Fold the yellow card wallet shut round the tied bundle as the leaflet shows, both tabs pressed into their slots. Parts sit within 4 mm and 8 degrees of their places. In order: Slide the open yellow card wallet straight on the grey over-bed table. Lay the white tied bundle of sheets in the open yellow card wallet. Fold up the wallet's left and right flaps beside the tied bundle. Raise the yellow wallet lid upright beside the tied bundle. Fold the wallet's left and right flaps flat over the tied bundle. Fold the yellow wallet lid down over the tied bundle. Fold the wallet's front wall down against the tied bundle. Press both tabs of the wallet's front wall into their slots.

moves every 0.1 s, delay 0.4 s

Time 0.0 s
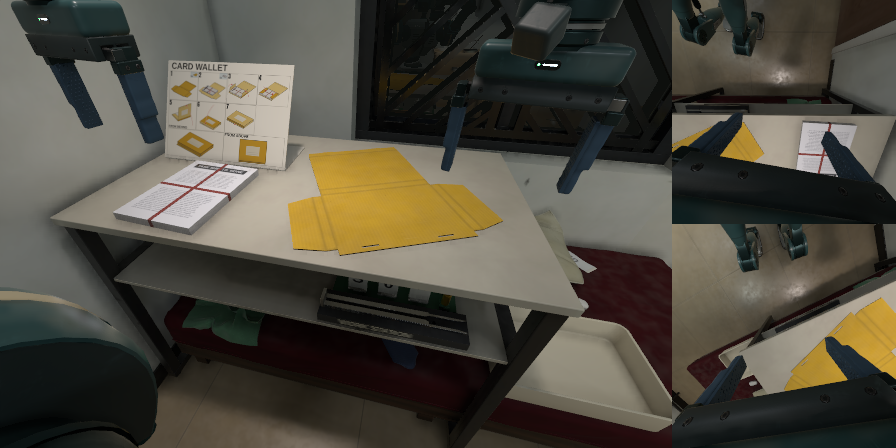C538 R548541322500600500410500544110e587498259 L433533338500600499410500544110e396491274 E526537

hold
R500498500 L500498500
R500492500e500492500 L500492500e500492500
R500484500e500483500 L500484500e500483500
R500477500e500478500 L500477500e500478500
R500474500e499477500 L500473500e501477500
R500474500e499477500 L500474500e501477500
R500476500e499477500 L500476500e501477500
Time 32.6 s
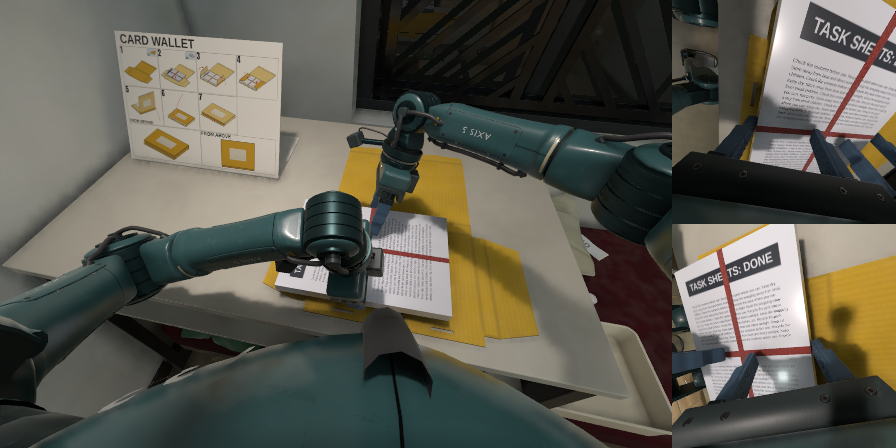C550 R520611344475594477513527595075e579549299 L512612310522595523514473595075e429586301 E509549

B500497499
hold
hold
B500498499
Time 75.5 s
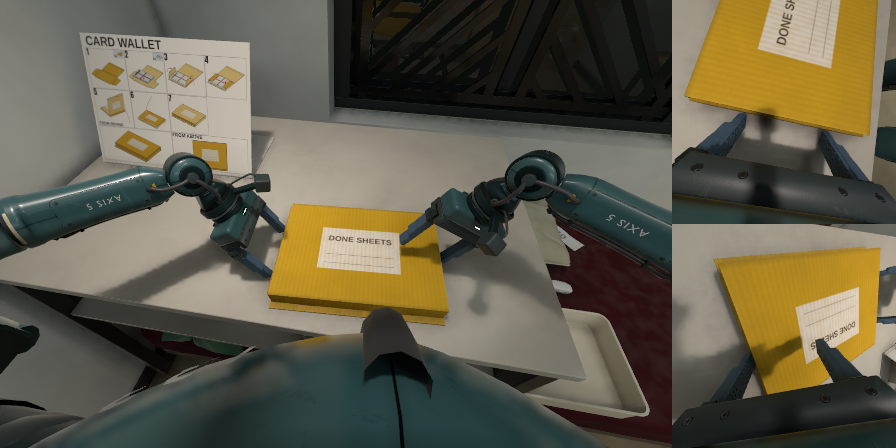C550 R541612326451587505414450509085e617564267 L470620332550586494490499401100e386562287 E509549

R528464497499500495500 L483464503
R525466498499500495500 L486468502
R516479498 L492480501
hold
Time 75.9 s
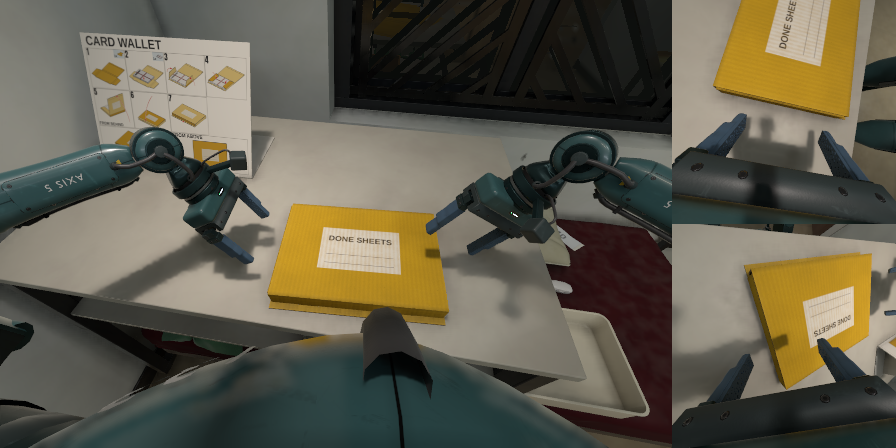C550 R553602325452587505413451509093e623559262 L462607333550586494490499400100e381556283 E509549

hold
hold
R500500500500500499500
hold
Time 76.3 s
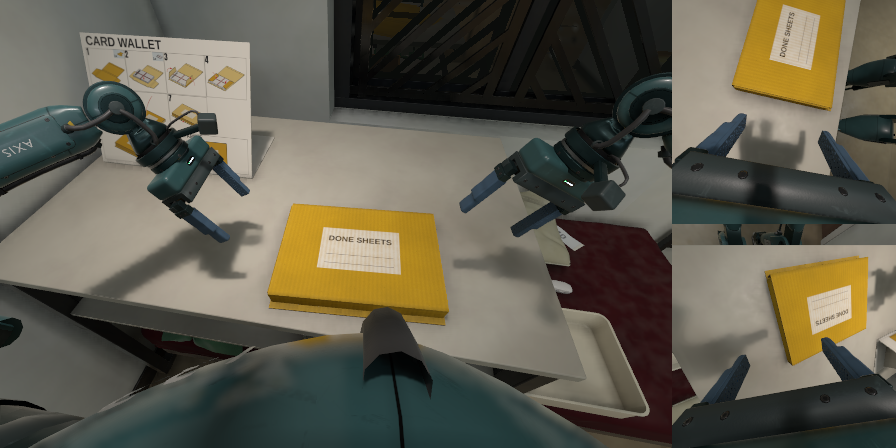C550 R563588324457590504410457510100e626552260 L457594334550586494490499401100e379551281 E509549

hold
hold
hold
hold
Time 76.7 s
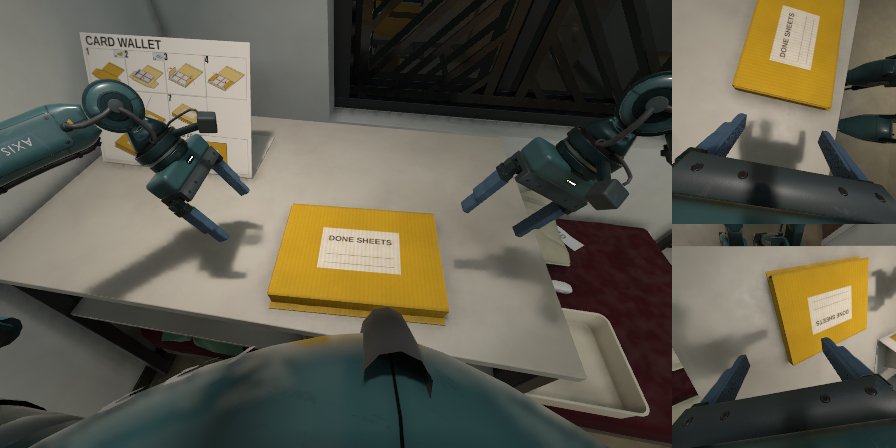C550 R563588324458591504410458510100e626552260 L457594334550586494490499401100e379551281 E509549

hold
hold
hold
hold
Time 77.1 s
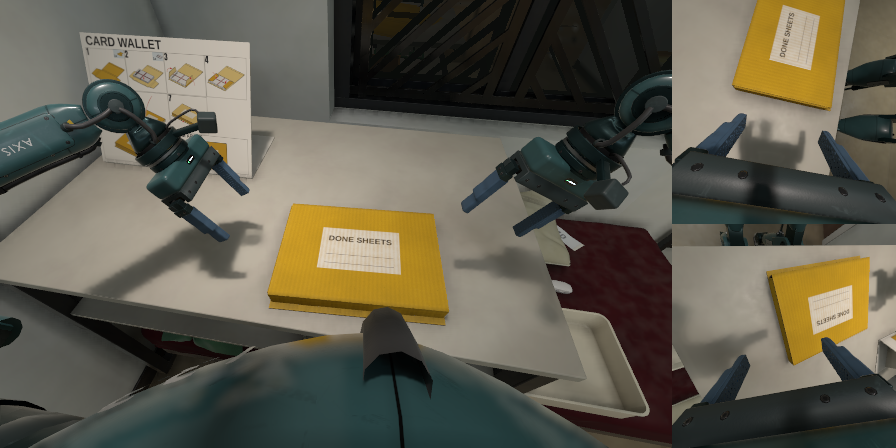C550 R563588324458591504410458510100e626552260 L457594334550586494490499401100e379551281 E509549

hold
hold
hold
hold
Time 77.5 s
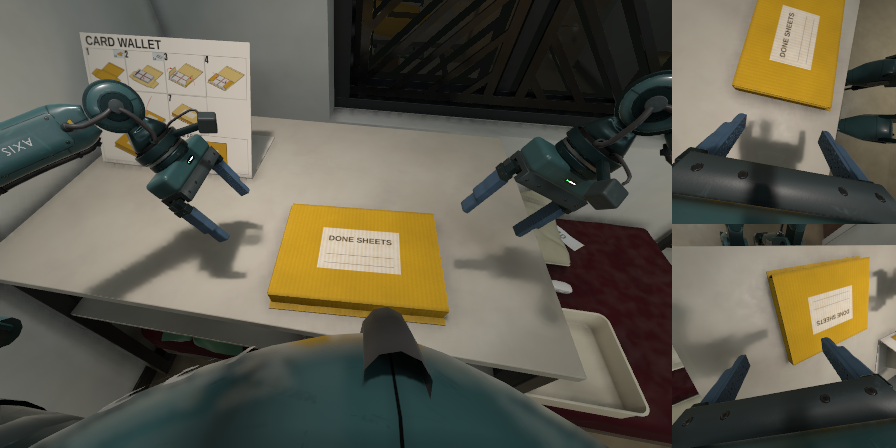C550 R563588324458591504410458510100e626552260 L457594334550586494490499401100e379551281 E509549

done
